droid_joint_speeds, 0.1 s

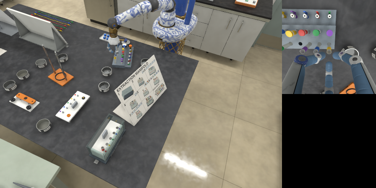R joints -8 64 -44 56 40 73 -32, 666 -115 949, 0 -1 -100, 100 7 0, 21, tips 0 -19 146, 16 10 146, -16 9 146. Torso joints 577. Base. Camera 1539 749 1924, -52 -35 -78, -59 80 4

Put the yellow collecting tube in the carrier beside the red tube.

[0.02, 0.01, 0.00, -0.02, 0.00, 0.01, 0.00, 0.85, 0.000, 0.000, 0.000, 0.000, 0.000, 0.000, 0.000, 0.000, 0.000, 0.000, 0.000, 0.000, 0.00]
